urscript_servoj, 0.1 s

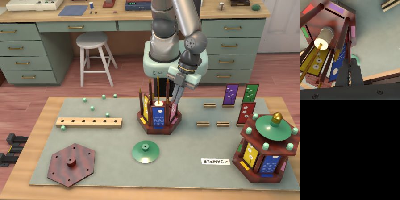R joints 15 15 35 125 -46 42 -99, 471 42 163, 25 -29 -92, 49 86 -13, 3. Torso joints 518. Camera 1188 8 820, -74 -6 -67, -5 100 -4
servoj([0.2685, 0.2604, 0.6076, 2.1886, -0.8008, 0.7388, -1.7282])
rq_move(248)
set_torso([0.518])

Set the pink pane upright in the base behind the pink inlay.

servoj([0.2557, 0.2121, 0.5866, 2.2645, -0.8762, 0.6467, -1.6243])
rq_move(255)
